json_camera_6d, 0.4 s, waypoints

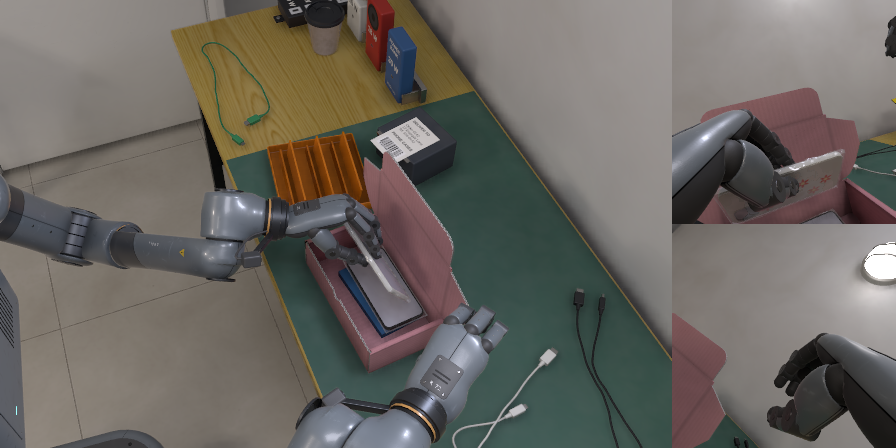R 160 139 948, 41 -8 91, 45 -85 -28, 22, tips 17 27 123, 25 66 125, 6 66 124, -14 66 121. L 49 43 1159, 68 60 42, -72 64 25, 5, tips 17 -33 123, 24 -55 125, 6 -55 125, -13 -55 121. Base. Camera 1861, 0 -61 -79
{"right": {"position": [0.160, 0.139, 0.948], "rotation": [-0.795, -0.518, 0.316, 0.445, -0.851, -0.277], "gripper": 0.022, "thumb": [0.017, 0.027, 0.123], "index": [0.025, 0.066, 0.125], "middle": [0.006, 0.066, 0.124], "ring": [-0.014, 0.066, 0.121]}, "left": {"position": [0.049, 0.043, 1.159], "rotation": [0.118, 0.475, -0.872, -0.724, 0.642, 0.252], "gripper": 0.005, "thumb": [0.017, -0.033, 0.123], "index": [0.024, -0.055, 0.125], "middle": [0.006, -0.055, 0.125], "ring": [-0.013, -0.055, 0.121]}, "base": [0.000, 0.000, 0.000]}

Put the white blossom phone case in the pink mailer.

{"right": {"position": [0.160, 0.139, 0.948], "rotation": [-0.795, -0.519, 0.316, 0.445, -0.851, -0.277], "gripper": 0.022, "thumb": [0.017, 0.027, 0.123], "index": [0.025, 0.066, 0.125], "middle": [0.006, 0.067, 0.124], "ring": [-0.015, 0.066, 0.121]}, "left": {"position": [0.064, 0.060, 1.194], "rotation": [0.077, 0.462, -0.883, -0.704, 0.653, 0.280], "gripper": 0.000, "thumb": [0.018, -0.045, 0.119], "index": [0.023, -0.047, 0.122], "middle": [0.006, -0.052, 0.123], "ring": [-0.013, -0.054, 0.120]}, "base": [0.000, 0.000, 0.000]}
